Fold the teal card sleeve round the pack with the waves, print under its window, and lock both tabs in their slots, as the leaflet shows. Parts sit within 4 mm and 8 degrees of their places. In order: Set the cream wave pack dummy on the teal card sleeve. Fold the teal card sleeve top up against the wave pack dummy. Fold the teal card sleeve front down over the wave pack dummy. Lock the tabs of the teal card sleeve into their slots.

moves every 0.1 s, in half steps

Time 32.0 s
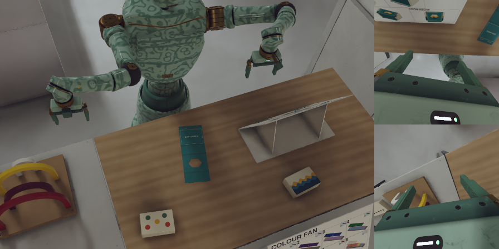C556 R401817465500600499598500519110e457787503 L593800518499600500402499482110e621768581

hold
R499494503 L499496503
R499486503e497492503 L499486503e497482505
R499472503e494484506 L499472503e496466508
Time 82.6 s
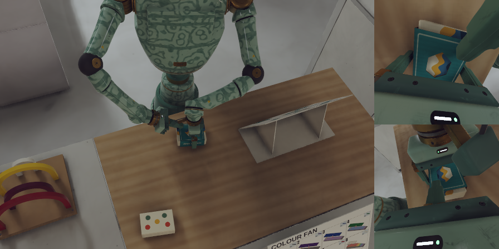C556 R513852484586550506507500400000e422768499 L523865480500600500490500599109e585794515

hold
R482474495500500500518 L499464503
R462450491500498500539 L499428504
R450440495 L502410508498498501500
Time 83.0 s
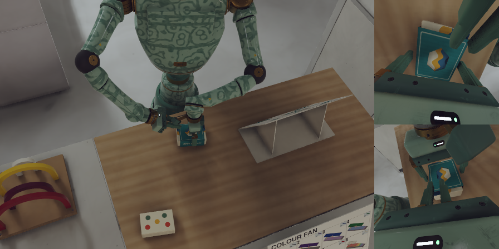C556 R509847483586551506507500400030e419763499 L523857480500600500490500599109e587791513

R449442499500498500529 L509408514
R447442505 L513404521
R449448506 L516410524
R468468506 L512444517
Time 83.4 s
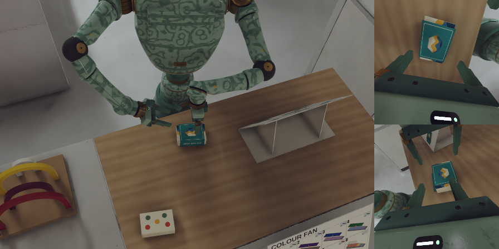C556 R497835483586551506507500400059e410750501 L525837484500600499489501599109e594781510

L506480506
R500498500
hold
hold
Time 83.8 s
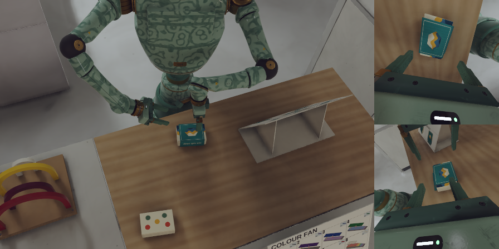C556 R496833483586551507508500400059e409749502 L526835484500600499489501599109e595779509

hold
hold
hold
hold
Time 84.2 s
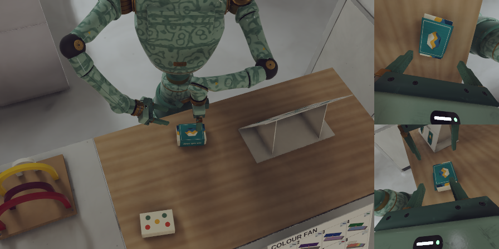C556 R496833483586551507508500400059e409749502 L526835484500600500489501599109e595779509

hold
hold
hold
hold
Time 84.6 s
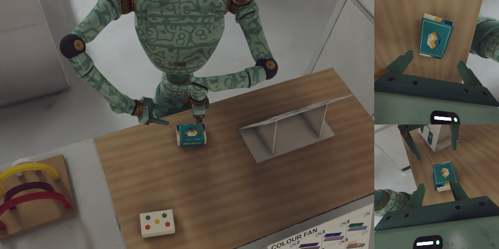C556 R496833483586551507508500400059e409749502 L526835484500600499489501599109e595779509

done
